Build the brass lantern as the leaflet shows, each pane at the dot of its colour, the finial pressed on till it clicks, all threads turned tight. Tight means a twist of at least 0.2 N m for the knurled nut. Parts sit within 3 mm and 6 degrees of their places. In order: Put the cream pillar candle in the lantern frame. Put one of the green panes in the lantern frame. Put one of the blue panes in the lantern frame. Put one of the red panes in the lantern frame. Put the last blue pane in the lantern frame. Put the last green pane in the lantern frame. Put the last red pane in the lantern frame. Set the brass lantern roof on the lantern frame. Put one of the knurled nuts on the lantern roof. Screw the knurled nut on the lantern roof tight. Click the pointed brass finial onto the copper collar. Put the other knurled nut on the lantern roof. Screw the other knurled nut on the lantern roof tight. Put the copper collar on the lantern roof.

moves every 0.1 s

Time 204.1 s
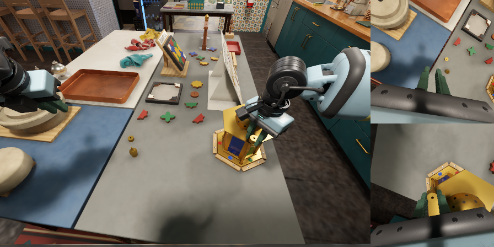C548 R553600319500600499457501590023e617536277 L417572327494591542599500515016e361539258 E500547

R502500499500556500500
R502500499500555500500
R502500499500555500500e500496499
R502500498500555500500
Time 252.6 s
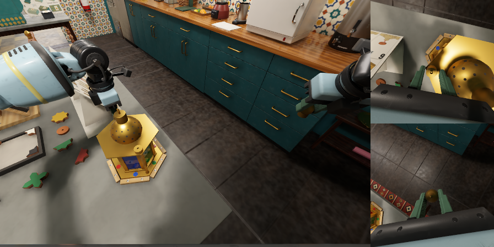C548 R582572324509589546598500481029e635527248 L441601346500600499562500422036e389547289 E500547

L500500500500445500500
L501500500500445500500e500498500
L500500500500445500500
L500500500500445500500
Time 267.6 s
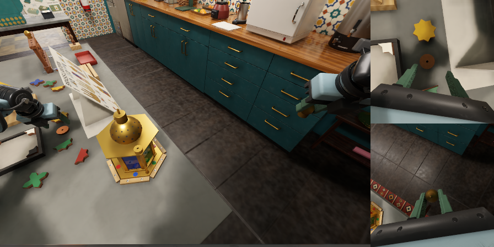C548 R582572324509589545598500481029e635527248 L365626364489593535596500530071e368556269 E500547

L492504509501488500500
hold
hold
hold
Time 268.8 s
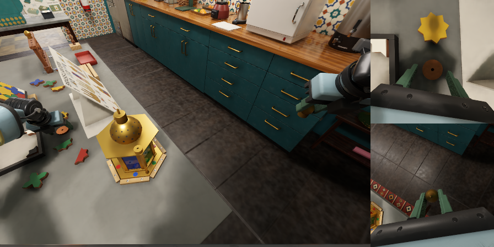C548 R582572324509589545598500481029e635527248 L360639367487593535593500536071e375563275 E500547

L500500500
L501500500501500500460
L500500500500500500460
L500500500500500500460
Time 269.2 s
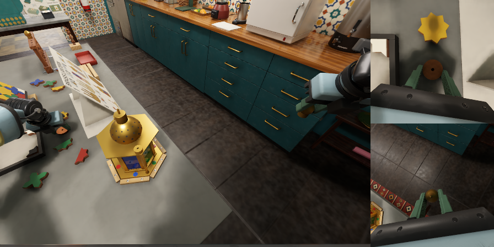C548 R582572324509589546598500481029e635527248 L361639367487593535593500536046e374563275 E500547

L501500500500500500460
L500500500500500500490
L500500500500500500490
L500500500500500500490
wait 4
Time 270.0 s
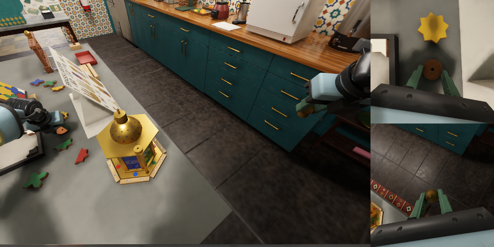C548 R582572324509589545598500481029e635527248 L361639367487593535593500536045e374563274 E500547

L500485500
L502469498500501500500
L511461489500503500500
L522462479500505500500
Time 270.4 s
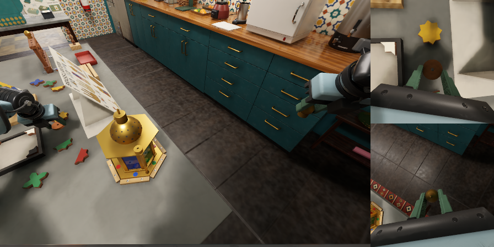C548 R582572324509589545598500481029e635527248 L363628365487593535594500534045e369558270 E500547

L531463472500507499500
L537465466499508499500
L540467464499507499500
L541468464499507499500e487485474
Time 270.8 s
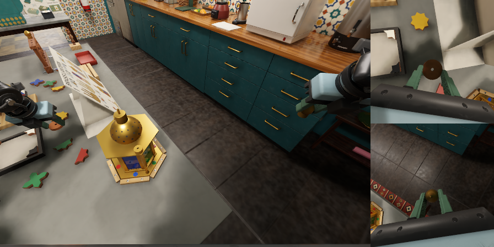C548 R582572324509589545598500481029e635527248 L377612350491593537597500524045e360551257 E500547

L543467465499508500500
L544468468499508500500
L546468471499507499500
L548466475499507499500
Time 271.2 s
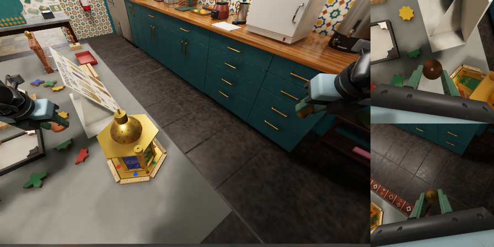C548 R582573324509589545598500481029e635527248 L399596334496593537599500511045e357547250 E500547

L550466479499508500500
L552466482500508500500
L554466485500508499500e510488523
L554466489499508499500e515484530
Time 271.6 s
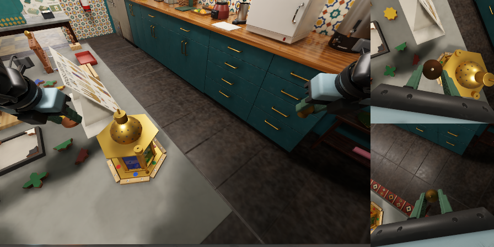C548 R582572324509589545598500481029e635526248 L421581326500593538600500500045e359542256 E500547

L554466491499507500500e520483535
L556466492499507500500e525481538
L555469493500508500500e527481536
L553471493500508500500e530480534
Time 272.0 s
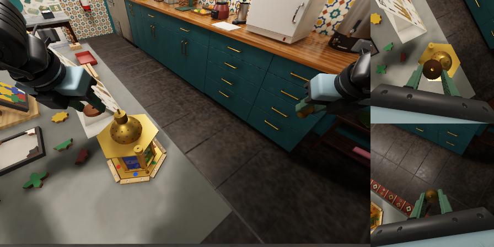C548 R582573324509589545598500481029e635527248 L444566322504593538599501488045e370535272 E500547

L537489495500506499500
L517513498500504499500
L504517500
L500508500500501500500
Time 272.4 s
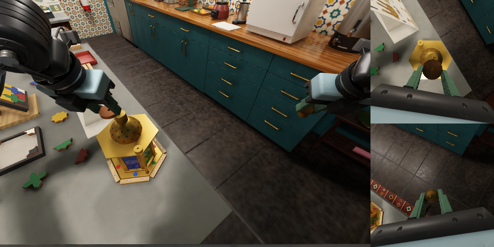C548 R582572324509589545598500481029e635527248 L452569321507593537599500483045e376533278 E500547

hold
hold
L501502510
L501505519499500500500
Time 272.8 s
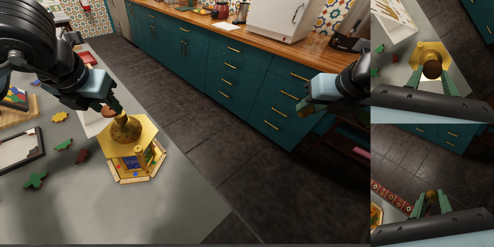C548 R582572324509589546598500481029e635527248 L452570324506593537599500483045e376534278 E500547

L502507518
L502507513
L501507507
L500507502
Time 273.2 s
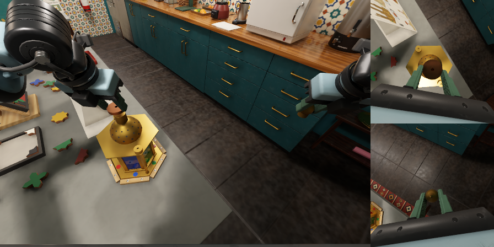C548 R582572324509589545598500481029e635527248 L453573328506593536598500483045e378536281 E500547

L499505500
L500502499500500501500
hold
hold
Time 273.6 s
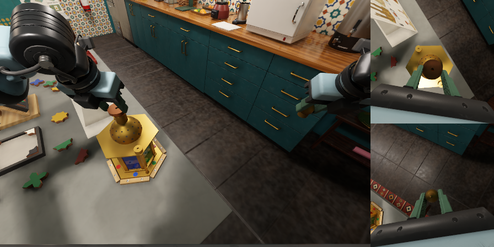C548 R582572324509589545598500481029e635527248 L453574328506593536599501483045e379536281 E500547

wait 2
L500503500
L500507500
L499508500
L499507500
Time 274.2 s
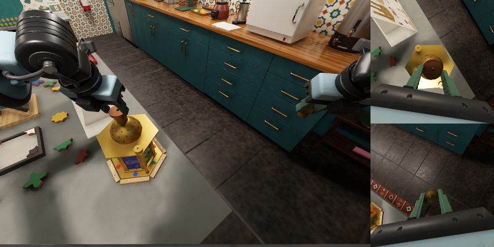C548 R582572324509589545598500481029e635527248 L453576328506593536598501483045e378537281 E500547

L500505499
hold
hold
L500501500499500500523
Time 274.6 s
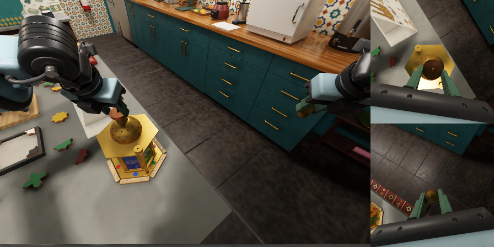C548 R582572324509589545598500481029e635527248 L453577328506593537598501483045e378538281 E500547

hold
hold
hold
hold
hold
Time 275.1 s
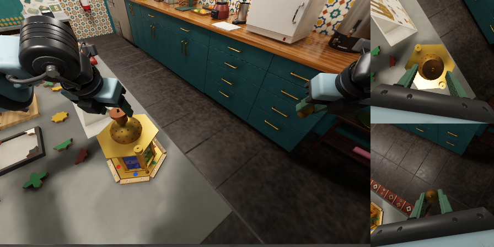C548 R582572324509589545598500481029e635527248 L453578328506593536598501483068e378538281 E500547

R485499500500496500500 L500488495
R468498501500490500500 L497475490501499500500
R452497501500486500500 L489469488501496499500e493484490
R441498500500483500500e477483530 L479472490501492499500e488486485
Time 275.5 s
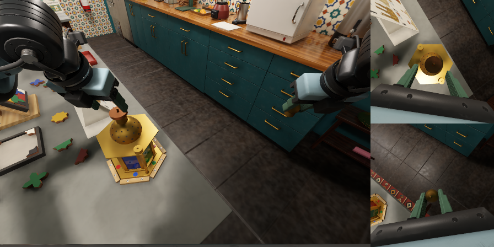C548 R569572324503589546600500494029e631523255 L451569325505593537599500485068e377534279 E500547

R437497500500481500500e472482532 L462489497502489500500e479499477
R437497500500481500500e469485532 L449507505502487500500e474508470
R436497500500481500500e467489532 L444516508502487500500
R436496501500481501500e464491531 L447515508503488500500
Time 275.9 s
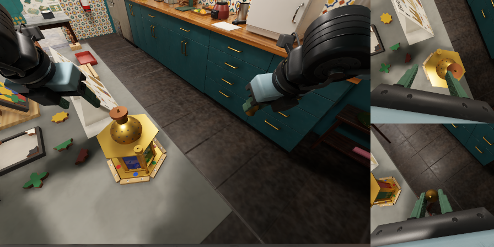C548 R542570325490589545597500522029e618517270 L431569327498592540600500504068e366536267 E500547

R437497500500481501500e462492529 L458512506502491500500
R438496500500481500500e460491526 L472507504501494500500
R439497499500481500500 L487504502501496500500
R438497500500481501500 L496501500
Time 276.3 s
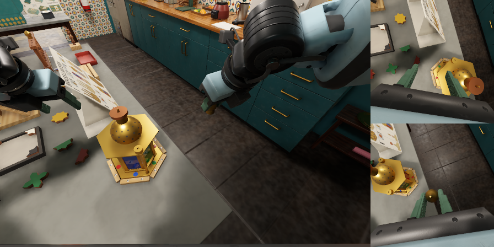C548 R514569326478589539587500550029e600513283 L418573329495591542599499514068e361539259 E500547

R437496500501481501500 L500499500500500501500
R438497499501482501500e452501518 L500500500
R439497499500482500500e451502515
R438496499500481500500e450506513
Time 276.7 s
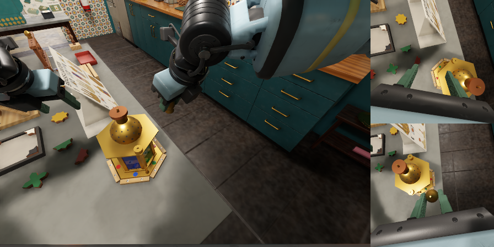C548 R486568326467589531569500572029e579514291 L418572329494591542599500514068e361539259 E500547

R439496500501481501500e450508510
R442497500501482501500
R455498500500487500500
R469498499500491500500
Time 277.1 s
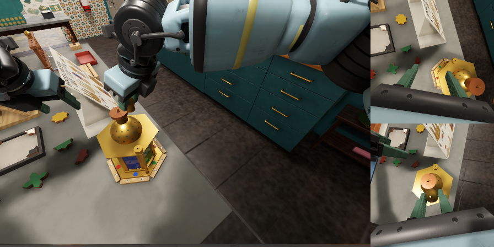C548 R461567326460589522548501588029e558519295 L418573329494591542599500514068e361539259 E500547

R485499500501495501500
hold
hold
hold
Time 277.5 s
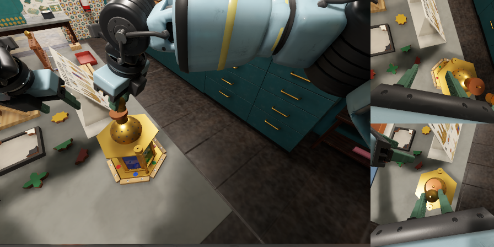C548 R457567326458588520544500590029e554520295 L418572329494591542599500514068e361539259 E500547

R492502505499500499500
R485505510
R487507509
R493507505
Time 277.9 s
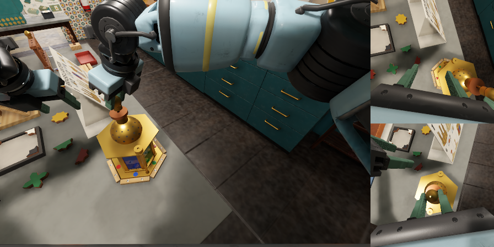C548 R453569329459589519544501590029e549522295 L418573329494591542599500514068e361539259 E500547

R497506502
R500506501
R500506501
hold
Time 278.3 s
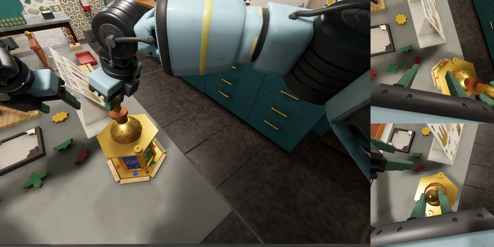C548 R452570330458589520544500590029e548523296 L418572329494591542599500514068e361539259 E500547

hold
hold
R500504500
R500503499
hold
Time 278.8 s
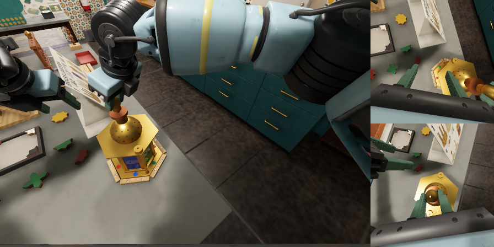C548 R452570330458589520544500590029e548523296 L418573329494591542599500514068e361539259 E500547

R501503500
hold
R502503501
R501503502
hold
R499501501
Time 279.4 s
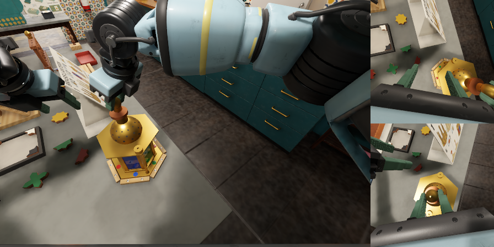C548 R452570330459589520544501590029e548523296 L418573329494591542599500514068e361539259 E500547

R499499500
R499499498
R499500498
R500500498
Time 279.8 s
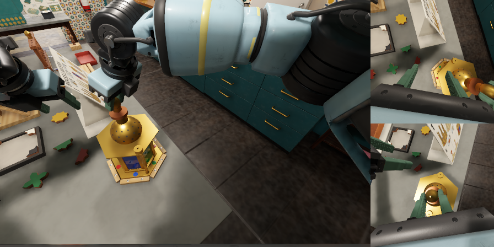C548 R452570330459589520544500590029e548523296 L418572329494591542599500514068e361539259 E500547

hold
R500500499
R500501499
hold
R500501500
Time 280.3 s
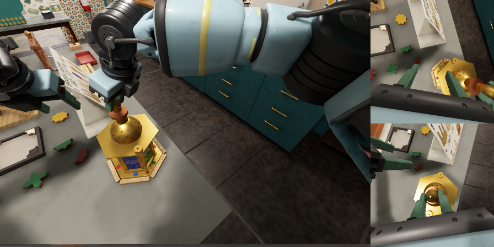C548 R452571330459589520544500590029e548523296 L418572329494591542599500514068e361539259 E500547

hold
hold
R500504500
R500508500
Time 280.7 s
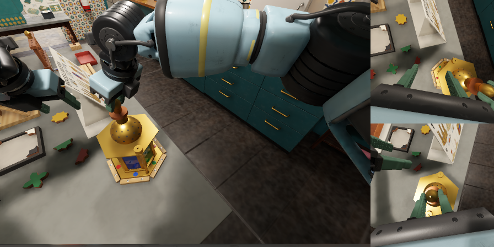C548 R452572330459589520544500590029e548524296 L418572329494591542599500514068e361539259 E500547

R500510500
R500511500
R500512500
hold
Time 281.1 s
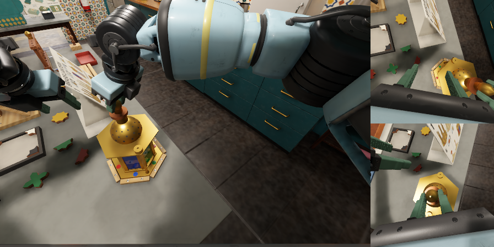C548 R452572331458588521544500590029e548524296 L418573329494591542599500514068e361539259 E500547

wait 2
R499507500
R499503500
R499500499
R500497499
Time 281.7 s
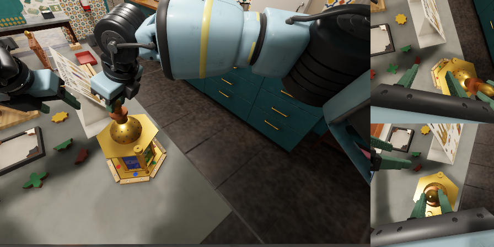C548 R452572330458589520544500590029e548524296 L418572329494591542599500514068e361539259 E500547

hold
R499496500
hold
hold
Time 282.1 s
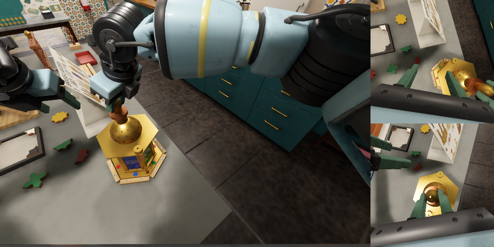C548 R452572330459589520544501590029e547524296 L418572329494591542599500514068e361539259 E500547

R499496499500500500523
hold
R500500500500500500500
hold
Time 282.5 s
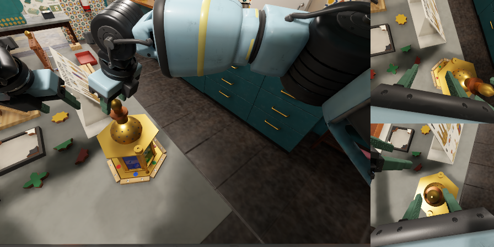C548 R452571330459589520544500590052e547524296 L418572329494591542599500514068e361539259 E500547

R501501501
hold
hold
hold
R506487497
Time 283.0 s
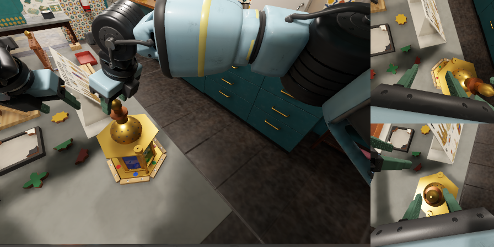C548 R452571330459589520544500590052e548524296 L418572329494591542599500514068e361539259 E500547

R513474494
R522469494500503500500
R530473494500507500500
R544485497499512500500
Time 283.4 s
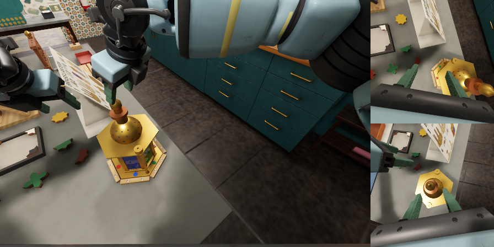C548 R461559328460589522549500587052e557516294 L418572329494591542599500514068e361539259 E500547

R558501500499517500500e553487494
R565508501499519500500e556490491
R566508501499519499500e554491487
R565509501499519499500e551495485
